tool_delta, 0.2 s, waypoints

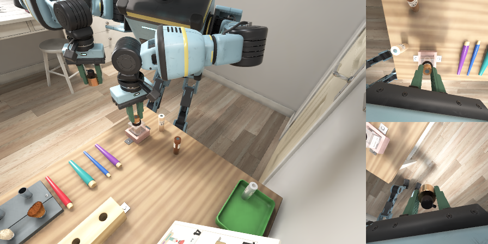R -282 388 561, 0 100 1, -97 0 -24, 37. L -112 426 431, 0 100 1, -78 1 -63, 20. Base. Camera 520, 7 71 70, 100 -10 0

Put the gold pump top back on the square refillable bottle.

R500500500500500500491 L500500506500500500490 B500500500
